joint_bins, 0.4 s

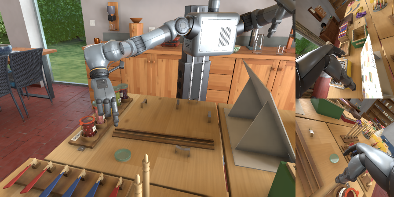R joints 15 70 3 66 81 -65 -25, 545 -659 128, -1 1 -100, 100 7 -1, 51, tips 17 0 124, 28 92 125, 6 44 74, -13 40 66. L joints 102 41 -63 79 -108 89 -121, 589 -44 384, 0 0 -100, -100 0 0, 96, tips 17 13 122, 29 -106 123, 6 -107 125, -18 -107 121. Torso joints 660. Base. Camera 1136 -673 458, -88 22 -41, 25 97 0

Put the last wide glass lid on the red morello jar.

160 98 87 105 70 162 196 135 128 128 128 128 128 128 128 128 129 128 128 128 128 128 128 129 128 128 128 255 128 128 128 128 128 128 128 128 128 128 128 128 128 128 128 128
